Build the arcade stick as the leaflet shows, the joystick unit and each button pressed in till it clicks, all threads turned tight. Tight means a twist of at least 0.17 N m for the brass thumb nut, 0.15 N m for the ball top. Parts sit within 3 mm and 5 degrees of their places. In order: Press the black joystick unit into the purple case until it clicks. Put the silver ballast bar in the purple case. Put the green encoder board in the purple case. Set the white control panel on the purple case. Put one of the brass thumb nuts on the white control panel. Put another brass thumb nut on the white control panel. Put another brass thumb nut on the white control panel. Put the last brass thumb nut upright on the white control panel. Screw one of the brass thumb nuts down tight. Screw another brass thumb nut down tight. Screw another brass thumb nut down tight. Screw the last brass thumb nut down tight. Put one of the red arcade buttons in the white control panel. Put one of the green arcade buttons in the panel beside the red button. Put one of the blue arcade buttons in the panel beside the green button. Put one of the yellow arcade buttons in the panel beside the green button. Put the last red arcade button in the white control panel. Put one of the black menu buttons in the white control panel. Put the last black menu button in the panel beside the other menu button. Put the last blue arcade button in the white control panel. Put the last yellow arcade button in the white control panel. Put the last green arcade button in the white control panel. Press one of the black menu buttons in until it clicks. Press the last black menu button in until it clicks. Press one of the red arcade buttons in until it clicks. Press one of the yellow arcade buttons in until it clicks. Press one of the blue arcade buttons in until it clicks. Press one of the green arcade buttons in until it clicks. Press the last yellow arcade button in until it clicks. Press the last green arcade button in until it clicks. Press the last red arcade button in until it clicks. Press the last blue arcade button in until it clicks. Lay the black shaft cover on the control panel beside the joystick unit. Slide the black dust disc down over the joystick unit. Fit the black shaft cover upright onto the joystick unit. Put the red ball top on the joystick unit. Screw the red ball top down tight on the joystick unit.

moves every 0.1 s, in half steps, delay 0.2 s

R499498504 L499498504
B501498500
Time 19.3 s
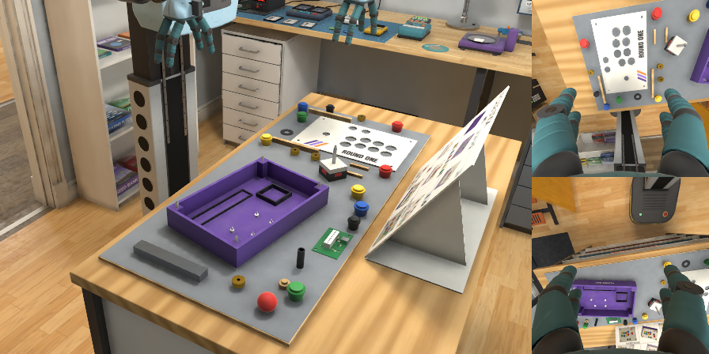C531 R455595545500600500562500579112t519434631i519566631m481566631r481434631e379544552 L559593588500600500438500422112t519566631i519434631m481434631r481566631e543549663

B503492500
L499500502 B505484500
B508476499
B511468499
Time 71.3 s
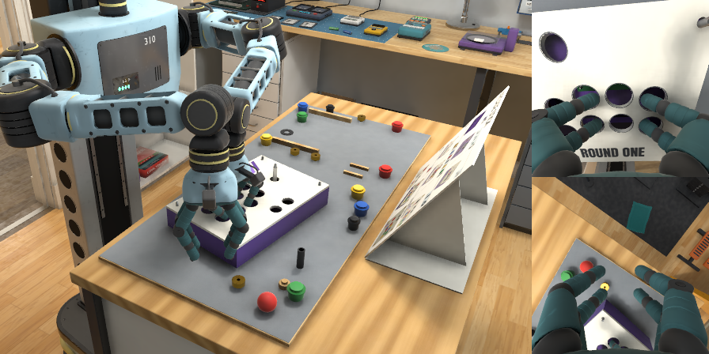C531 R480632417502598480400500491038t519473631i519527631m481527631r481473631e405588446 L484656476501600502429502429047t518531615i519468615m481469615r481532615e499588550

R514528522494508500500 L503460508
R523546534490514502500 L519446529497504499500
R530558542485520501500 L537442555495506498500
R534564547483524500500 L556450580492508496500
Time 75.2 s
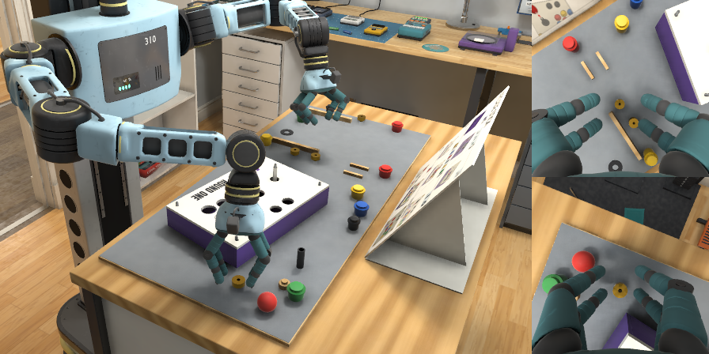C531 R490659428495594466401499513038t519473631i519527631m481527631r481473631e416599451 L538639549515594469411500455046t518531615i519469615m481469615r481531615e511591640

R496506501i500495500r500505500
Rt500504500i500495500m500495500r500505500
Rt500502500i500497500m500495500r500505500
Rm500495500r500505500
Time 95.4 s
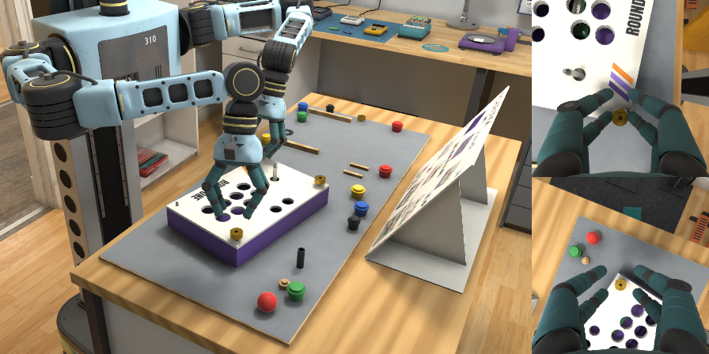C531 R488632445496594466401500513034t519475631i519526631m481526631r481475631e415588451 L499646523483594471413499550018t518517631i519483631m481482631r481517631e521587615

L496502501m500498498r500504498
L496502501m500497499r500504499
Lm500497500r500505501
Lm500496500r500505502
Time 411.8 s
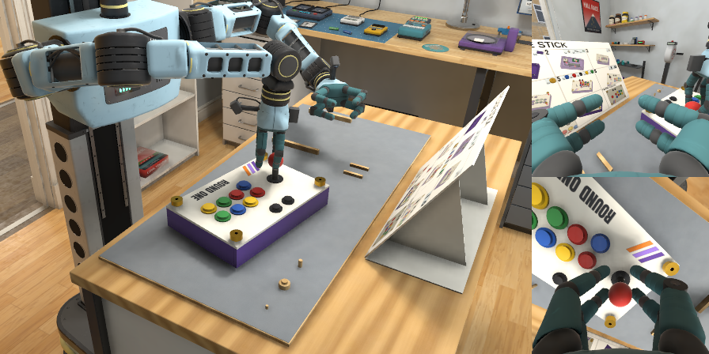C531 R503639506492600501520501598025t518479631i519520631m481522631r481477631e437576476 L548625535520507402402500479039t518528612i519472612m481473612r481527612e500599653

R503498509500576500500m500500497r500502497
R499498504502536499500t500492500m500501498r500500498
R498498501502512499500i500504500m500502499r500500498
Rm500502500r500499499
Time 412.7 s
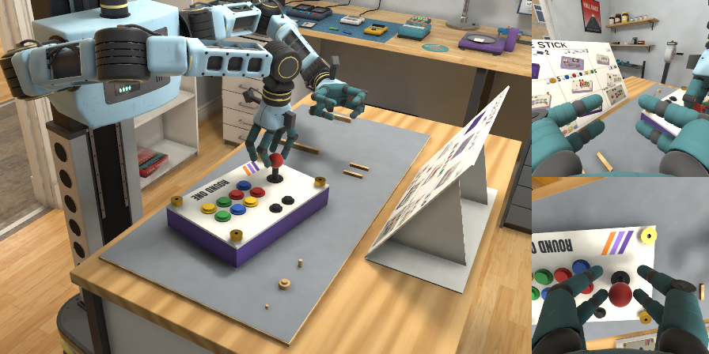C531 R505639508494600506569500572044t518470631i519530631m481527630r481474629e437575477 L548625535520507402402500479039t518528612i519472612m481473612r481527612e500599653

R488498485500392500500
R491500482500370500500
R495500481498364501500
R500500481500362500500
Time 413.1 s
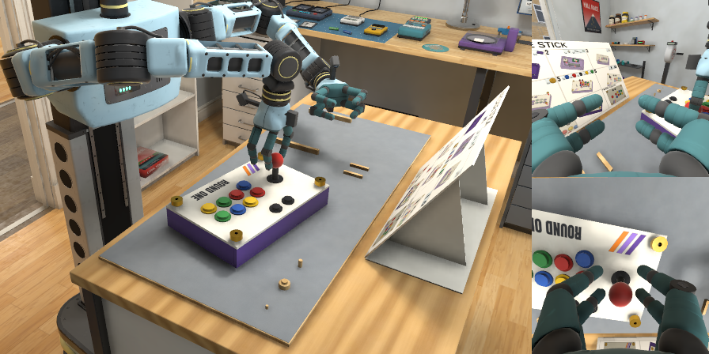C531 R504639506492600503531500595044t518470631i519530631m481530631r481470631e437577476 L548625535520507402402500479039t518528612i519472612m481473612r481527612e500599653

R502498482500362500500e503506501
R506498481500362500500e503504501
R509498484499362498500
R512500487499362498500
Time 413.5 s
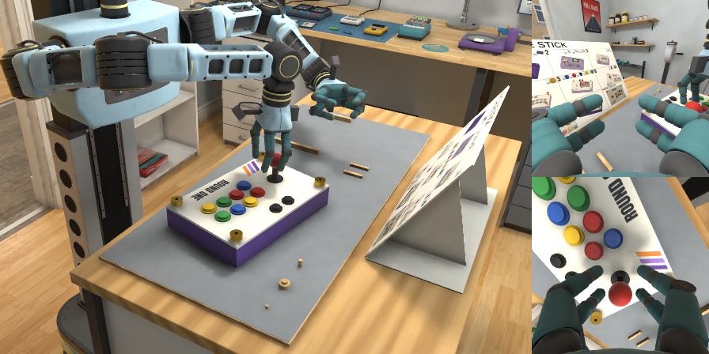C531 R504639502493600496448500586044t518470631i519530631m481530631r481470631e437578475 L548625535520507402402500479039t518528612i519472612m481473612r481527612e500599653

R514500493499362498500
R518500496498362501500
R517498500498362501500
R517498505499362498500
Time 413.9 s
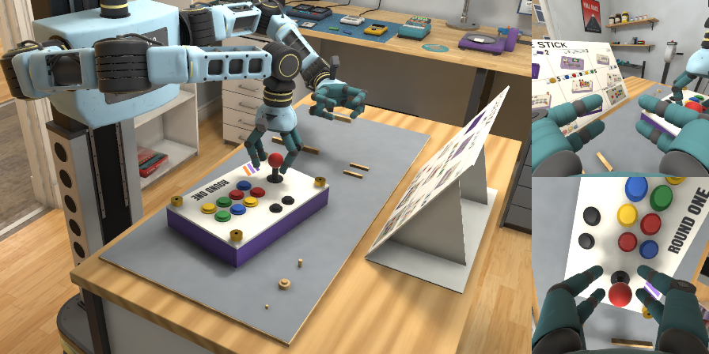C531 R507639500499600492401500516044t518470631i519530631m481530631r481470631e437580475 L548625535520507402402500479039t518528612i519472612m481473612r481527612e500599653

R514498510499362498500
R513498512499362498500
R510500516500364500500
R506500517500364500500
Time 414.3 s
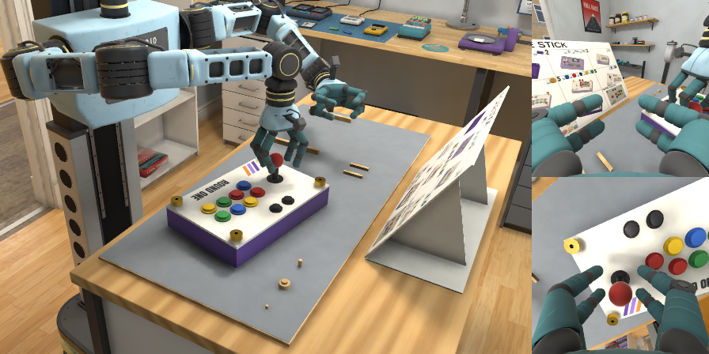C531 R511639501505600493424500435044t518470631i519530631m481530631r481470631e437582474 L548625535520507402402500479039t518528612i519472612m481473612r481527612e500599653

R502500518500362500500
R499498520502362499500
R492498520502362499500
R490498519500362500500
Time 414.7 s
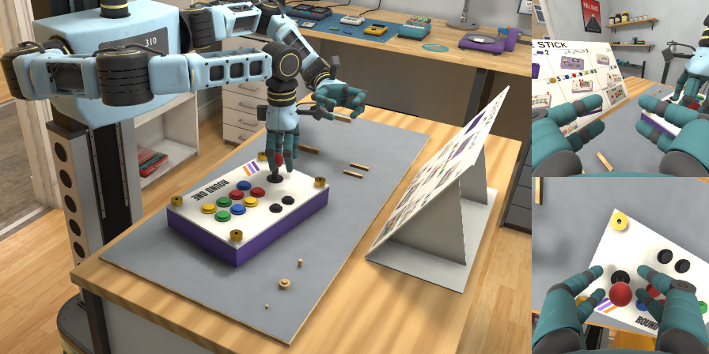C531 R512639505508600499500499400044t518470631i519530631m481530631r481470631e438585474 L548625535520507402402500479039t518528612i519472612m481473612r481527612e500599653

R485500516500362500500
R481500513500362500500
R480500509500362500500
R477498506500362500500
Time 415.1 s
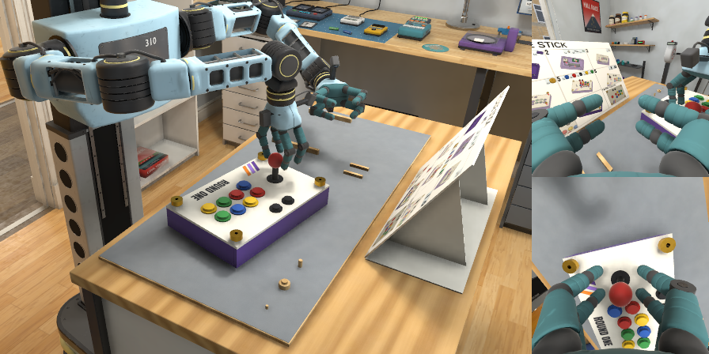C531 R511639508506600506576500435044t518470631i519530631m481530631r481470631e438587473 L548625535520507402402500479039t518528612i519472612m481473612r481527612e500599653

R480498503501382502500t500505500i500495500m500495500r500505500
R485498501501426502500
R492500501500466500500t500505500m500495500r500505500
R496500499500488500500t500505500i500495500m500495500r500506500
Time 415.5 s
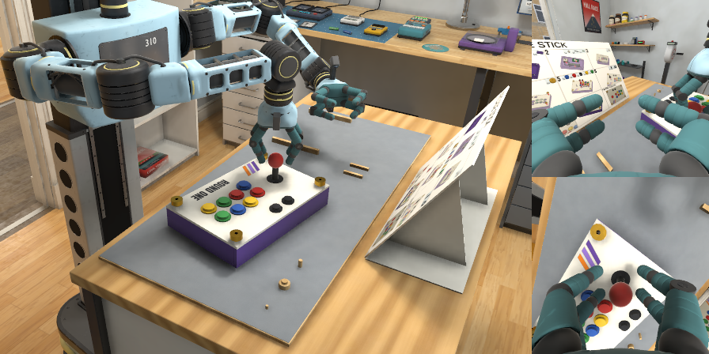C531 R507639509499600508600500508040t518472631i519528631m481528631r481472631e438589473 L548625535520507402402500479039t518528612i519472612m481473612r481527612e500599653

Rt500505500i500495500m500495500r500505500
Rt500501500i500499500m500499500r500502500
Rt500507498i500490497m500488497r500512496
Rt500514494i500478491m500475490r500525490
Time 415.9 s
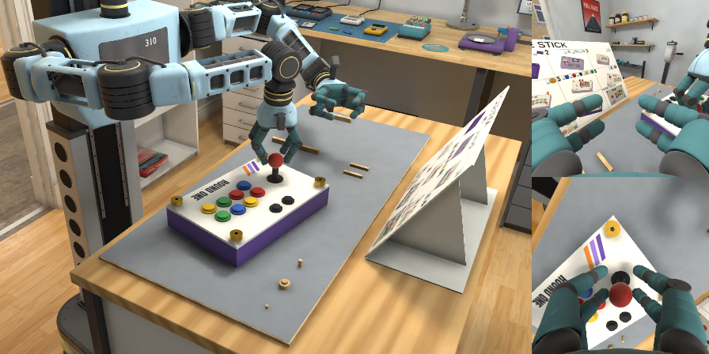C531 R507639509499600508598500518028t518478631i519523631m481524631r481476632e438589473 L548625535520507402402500479039t518528612i519472612m481473612r481527612e500599653

R500498500500522500500t500520491i500471486m500468485r500532484
R506498498500568500500t500496502i500505502m500498500r500502500
R513498495499608498500m500498500e498488501
R514498493499630498500m500497500r500502500e498484501
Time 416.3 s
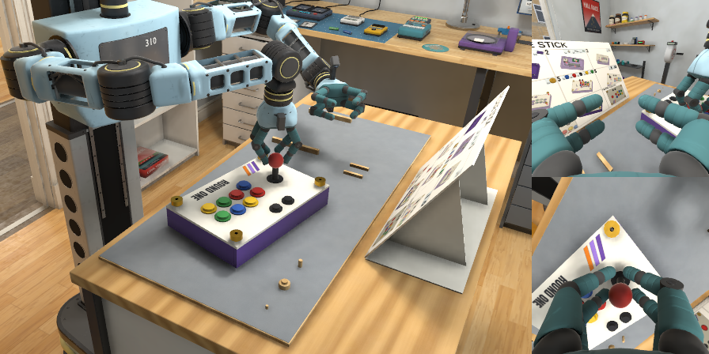C531 R507640509499600508600500510000t518492626i519504624m481522631r481478631e438589473 L549625535520507402402500479039t518528612i519472612m481473612r481527612e500599653

R516498490499638498500r500504500
R512498487500638500500m500495499
R509498484500638500500r500505500
R506498481499638498500m500494499r500505499
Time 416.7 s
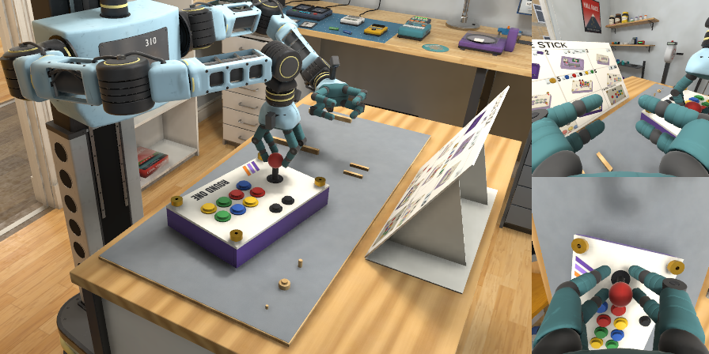C531 R511639508505600506576500435024t518480631i519520631m481523632r481477632e438586473 L548624535520507402402500479039t518528612i519472612m481473612r481527612e500599653

R501498480499638498500r500506499
R497498480499638498500m500493499
R493498481499638498500r500507498
R489498481499638498500
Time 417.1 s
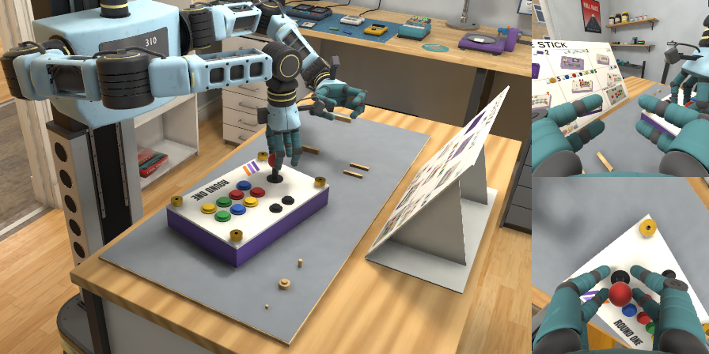C531 R512639505508600500501500400025t518479631i519521631m481523632r481477632e437584474 L548625535520507402402500479039t518528612i519472612m481473612r481527612e500599653

R486498484499638498500m500493498
R482498485500638500500m500492498r500508497
R480500490500638500500e502484510
R476500494500638500500r500509497
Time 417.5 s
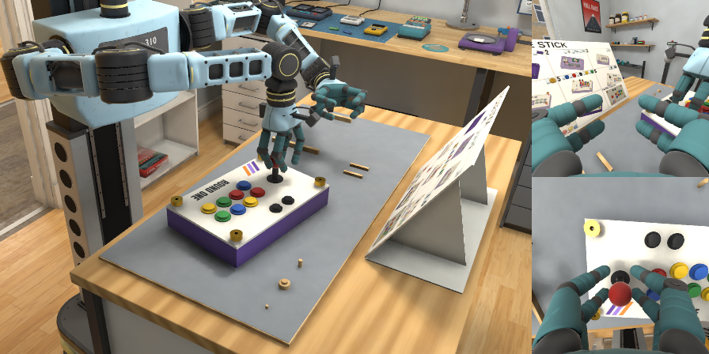C531 R511639501506600493424500435025t518479631i519521631m481523632r481477632e437582474 L548625535520507402402500479039t518528612i519472612m481473612r481527612e500599653

R476498498500638500500m500491497
R475498502500638500500
R479498506500638500500m500491497r500510497
R481498511500638500500m500491497
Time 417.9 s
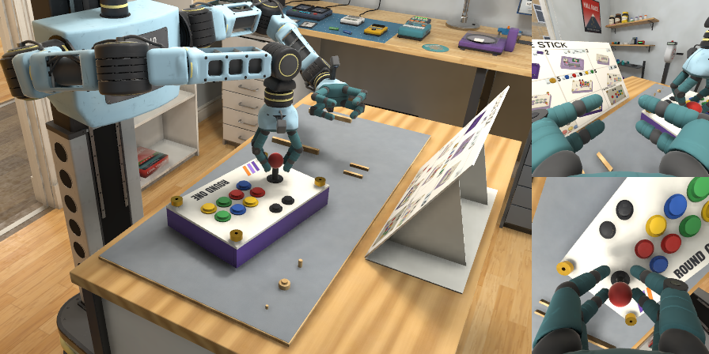C531 R507640500499600492401500515025t518479631i519521631m481522632r481477631e437579475 L549625535520507402402500479039t518528612i519472612m481473612r481527612e500599653

R482498515500638500500m500490497r500511497
R485498518500638500500
R490498519500638500500r500511497
R494498519502638499500m500489497r500512497
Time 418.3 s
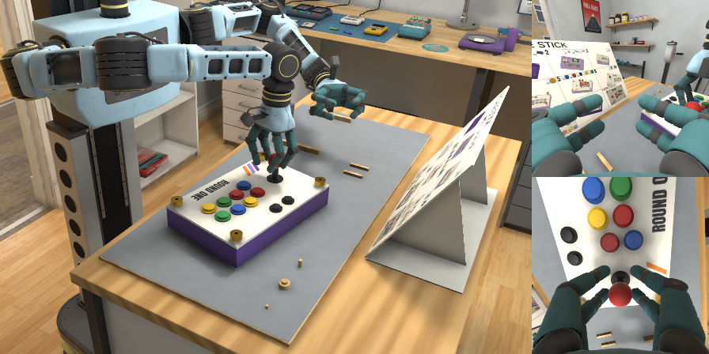C531 R504640502493600495447501585025t518479631i519521631m481522631r481477631e437578475 L548625535520507402402500479039t518528612i519472612m481473612r481527612e500599653

R499498520502638499500
R502498518502638499500r500513497
R504498516500618500500t500491500i500509501m500499498r500503498
R502498510500576500500m500500498r500501498
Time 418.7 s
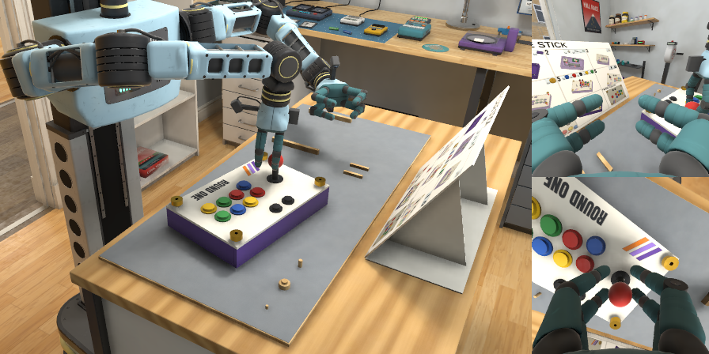C531 R504640506492600502531500595025t518479631i519521631m481522631r481477631e437576476 L548625535520507402402500479039t518528612i519472612m481473612r481527612e500599653

R499498504500536500500i500508500m500501498r500500498
R496498501502512499500m500502499r500499498
Rm500503500r500498499
Ri500501500m500503500r500497500
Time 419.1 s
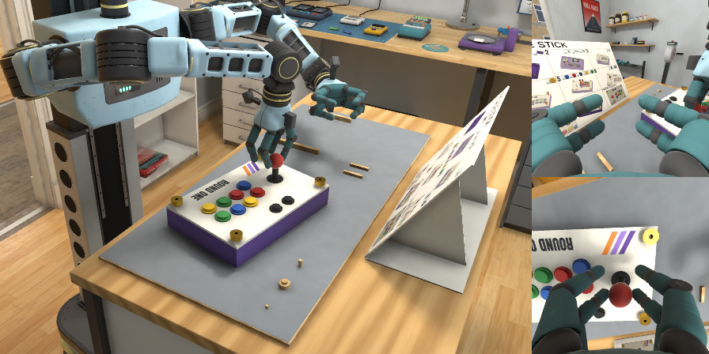C531 R505640508494600505569501572041t518471631i519529631m481524630r481476630e437576477 L548625535520507402402500479039t518528612i519472612m481473612r481527612e500599653

R497498499m500504501r500496501
Rm500504501r500495501
R497498497500478500500r500496501
R493498492500434500500
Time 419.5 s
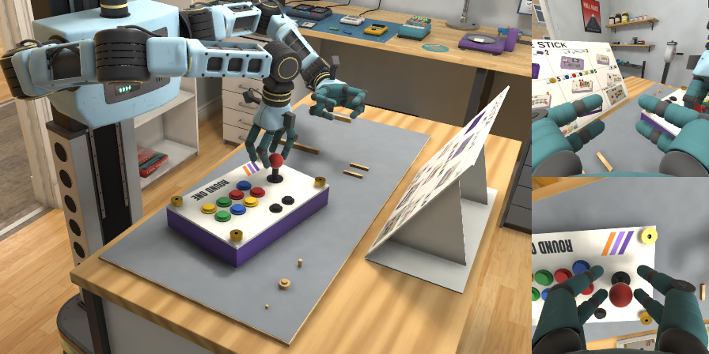C531 R505640508494600506569500572043t518470631i519530631m481528630r481473630e437576476 L548625535520507402402500479039t518528612i519472612m481473612r481527612e500599653

R489498487499392498500
R489500483500370500500
R493500479500364500500
R499500479498362501500e503506503
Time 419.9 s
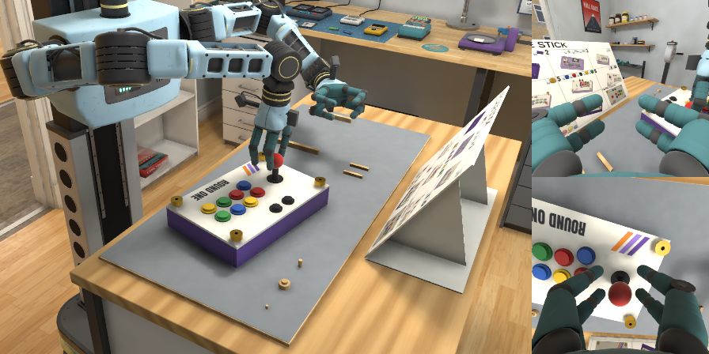C531 R504639506492600502521500598043t518470631i519530631m481529631r481470631e437577476 L548625535520507402402500479039t518528612i519472612m481473612r481527612e500599653

R503498480498362501500
R507498483498362501500
R510498486500362500500
R512500487500362500500
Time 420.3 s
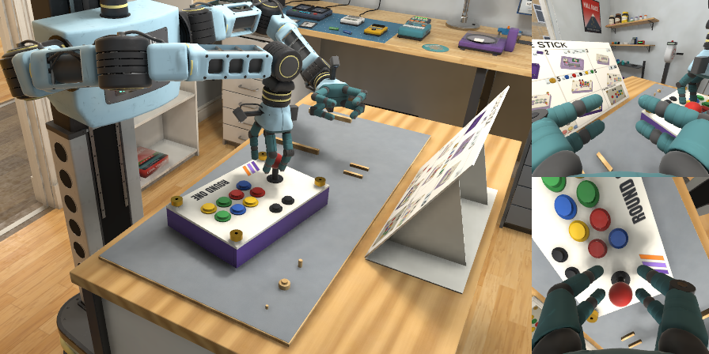C531 R504639502493600495440500580043t518470631i519530631m481529631r481470631e437578476 L548625535520507402402500479039t518528612i519472612m481473612r481527612e500599653

R516500490500362500500
R518500496499362498500
R518498502499362498500
R515498505500362500500
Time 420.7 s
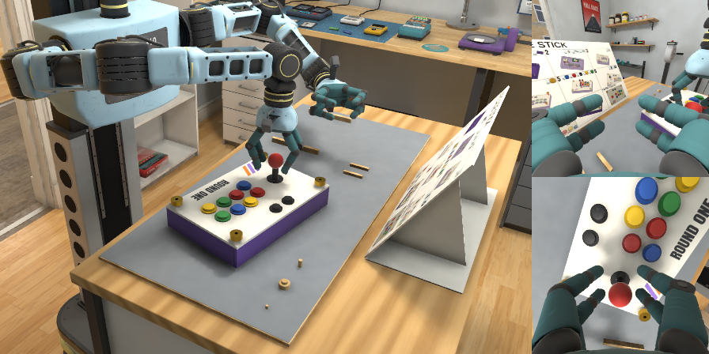C531 R508639500499600492400500506043t518470631i519530631m481529631r481470631e437580475 L548625535520507402402500479039t518528612i519472612m481473612r481527612e500599653

R514498510500362500500
R512500510500362500500
R510500516499362498500
R506498517499362498500
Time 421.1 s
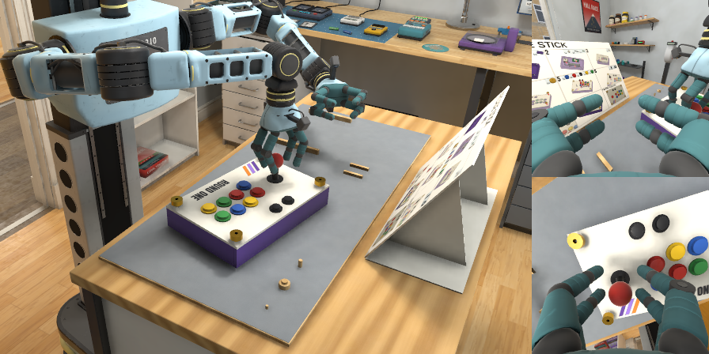C531 R511639502505600494431499428043t518470631i519530631m481530631r481470631e438582474 L548625535520507402402500479039t518528612i519472612m481473612r481527612e500599653

R502498518502362499500
R499498520502362499500
R494500519500362500500
R490500519500362500500
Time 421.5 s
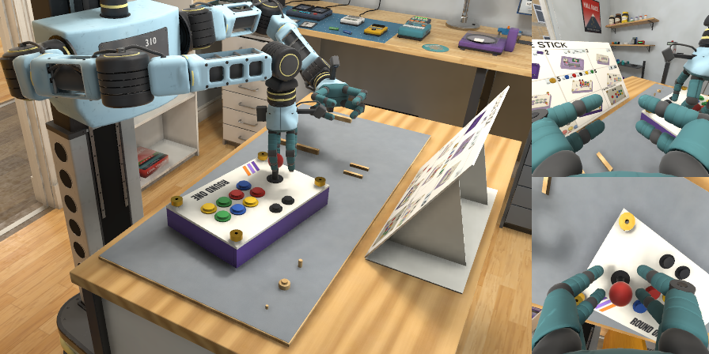C531 R512639505508600501511500401043t518470631i519530631m481530631r481470631e438585473 L548625535520507402402500479039t518528612i519472612m481473612r481527612e500599653

R485500516500362500500
R481498513500362500500
R478498510500362500500
R477500506501362502500
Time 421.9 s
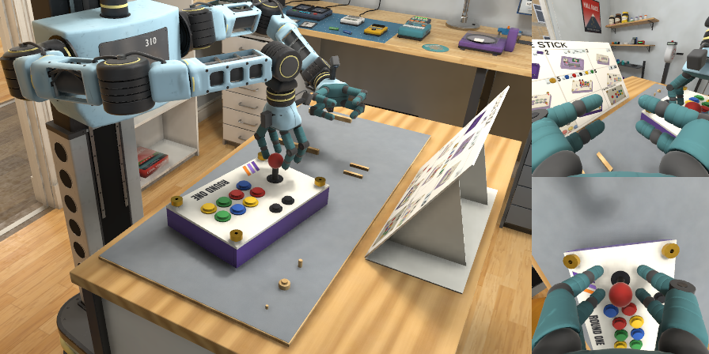C531 R510639508505600506583499444043t518470631i519530631m481530631r481470631e438587473 L548625535520507402402500479039t518528612i519472612m481473612r481527612e500599653

R480500503501382502500t500506500i500495500m500495500r500505500
R485498501500424500500
R492498501500464500500i500495500
Rt500505500i500495500m500495500r500505500
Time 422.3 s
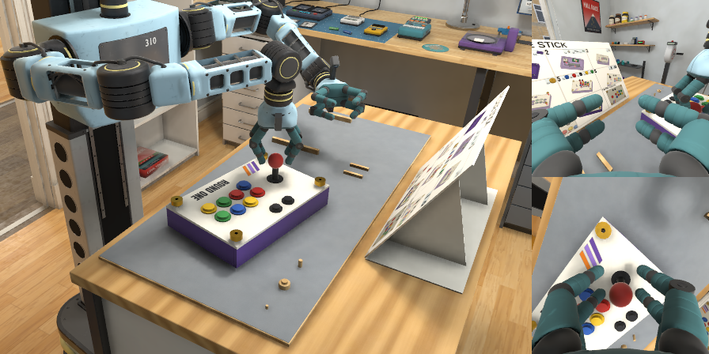C531 R507639509499600508599500513037t518474631i519527631m481527631r481473631e438589473 L548625535520507402402500479039t518528612i519472612m481473612r481527612e500599653

Ri500495500m500495500r500505500
hold
Rt500506498i500491498m500491498r500509498
Rt500512495i500482493m500481493r500519493
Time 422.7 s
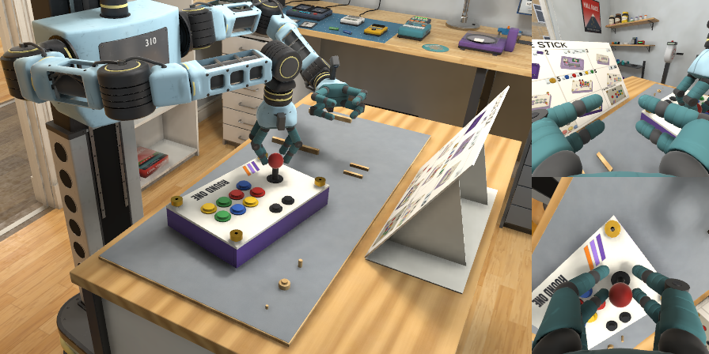C531 R507639509499600508598500518027t518479631i519522631m481524631r481476631e438589473 L548625535520507402402500479039t518528612i519472612m481473612r481527612e500599653

R499500498500522500500t500499500i500500501m500497500r500503500
R508500497500568500500t500496501i500505501m500497500r500503500
R514498497500608500500r500503500e499490503
R515498495499630498500t500497501i500505501m500495500r500505500e499484503
